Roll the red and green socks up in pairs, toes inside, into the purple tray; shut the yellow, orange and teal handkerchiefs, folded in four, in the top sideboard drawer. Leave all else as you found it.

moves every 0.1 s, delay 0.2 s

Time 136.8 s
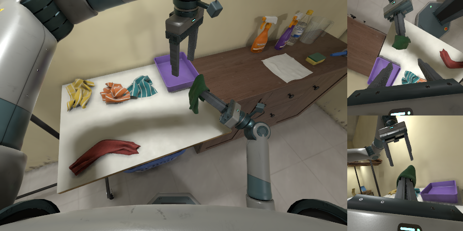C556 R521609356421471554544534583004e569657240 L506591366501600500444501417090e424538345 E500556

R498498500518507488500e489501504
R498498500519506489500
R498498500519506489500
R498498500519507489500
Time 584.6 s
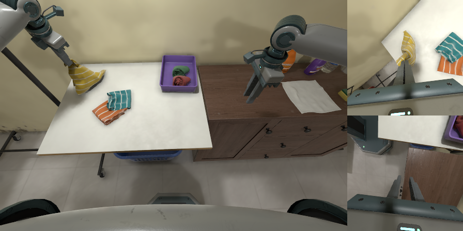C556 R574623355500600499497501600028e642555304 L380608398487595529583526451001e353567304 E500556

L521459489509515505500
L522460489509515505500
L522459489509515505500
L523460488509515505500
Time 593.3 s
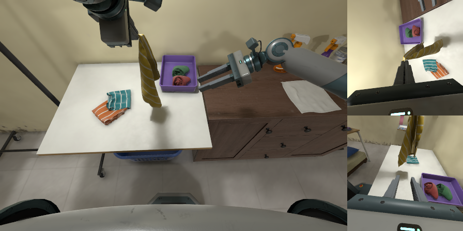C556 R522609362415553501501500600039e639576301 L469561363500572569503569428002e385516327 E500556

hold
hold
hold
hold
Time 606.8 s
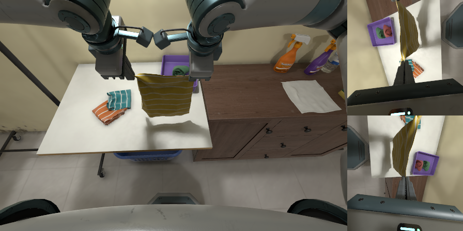C556 R512587347501591541501459591002e594534338 L463586347500591541500541409002e379528327 E500556

hold
hold
hold
hold
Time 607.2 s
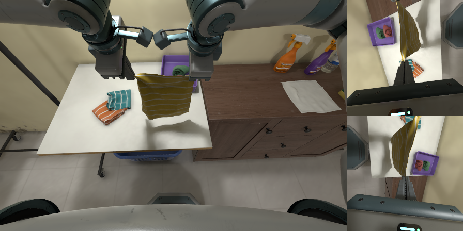C556 R512587347501591541501459591002e594534338 L463586347500591541500541409002e379528327 E500556

hold
hold
hold
hold
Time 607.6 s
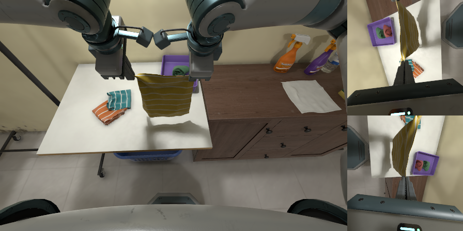C556 R512587347501591541501459591002e594534338 L463586347500591541500541409002e379528327 E500556

hold
hold
hold
hold
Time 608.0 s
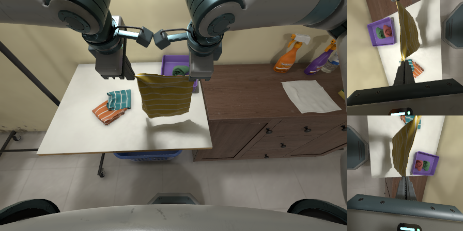C556 R512587347501591541501459591002e594534338 L463586347500591541500541409002e379528327 E500556

hold
hold
hold
hold
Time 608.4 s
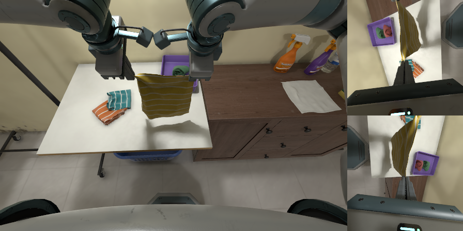C556 R512587347501591541501459591002e594534338 L463586347500591541500541409002e379528327 E500556

hold
hold
hold
hold
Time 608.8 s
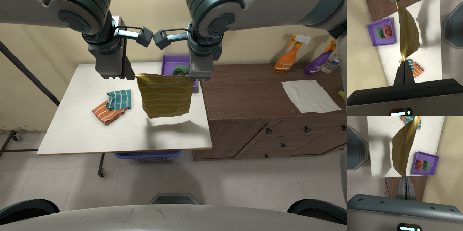C556 R512587347501591541501459591002e594534338 L463586347500591541500541409002e379528327 E500556

hold
R501503492499499500500e502494498 L500503492499500500500
R501508486498499500500e503488497 L499508486497500500500
R501514480496500500500e504494499 L499514480495500500500
R501519479493500501500 L499519478493500500500
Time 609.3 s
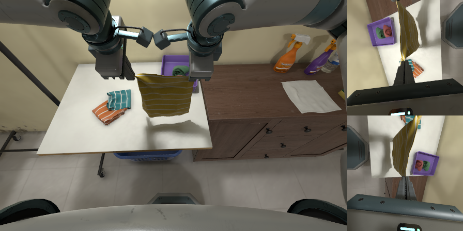C556 R512588346501592540500460592002e594532338 L463586346500592540500540408002e379529327 E500556

R501522483492500501500 L499523483492501500500
R501524491492500500500 L500524490492501500500
R501525502493500500500 L500525501493500500500
R501524511494500500500 L500524510494500500500
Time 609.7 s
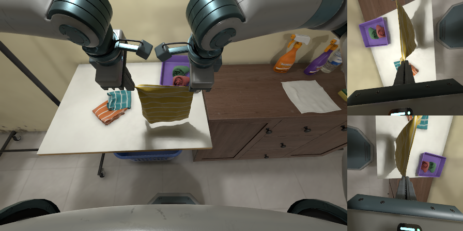C556 R513594340500594533500467594002e594536338 L462593340500594533499533406002e379534327 E500556

R501524517494500500500 L500524517494500500500
R501523520495500500500 L501523521495500500500
R500523522496500500500 L501523522496500500500
R500522522 L501521522
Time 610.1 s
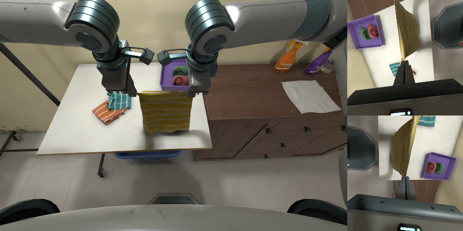C556 R513603344500597525500475597002e596543338 L462602344500597525499525403002e378540328 E500556

R500521522498500501500 L500521522498500499500
R501520522498500501500 L500520522498500499500
R501519523498500500500 L500520522498500500500
R501520523498500500500 L501520523498500500500
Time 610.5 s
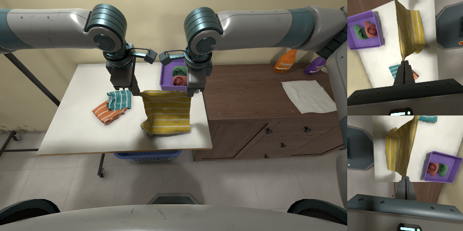C556 R513611352500598522500478598002e597549338 L462610352500598521499521402002e378546328 E500556

R500520523498500500500 L501520523
R500520523498500500500 L500520524498500500500
R500520523498500500500 L500520523498500500500
R500519523498500500500 L500519523498500500500e509510505
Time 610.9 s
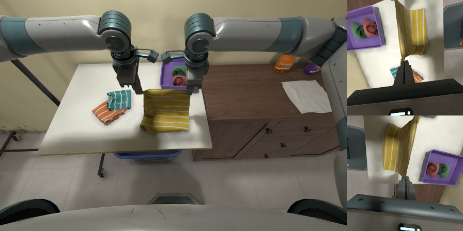C556 R513619360500598518501482598002e597554338 L463618360500598518499518402002e380551330 E500556

R500519523498500501500e495518501 L501519522498500500500e508509504
R500520522498500501500 L501519522498500500500
R501520522498500500500 L501520523498500500500
R501519523498500500500 L500520523498500500500
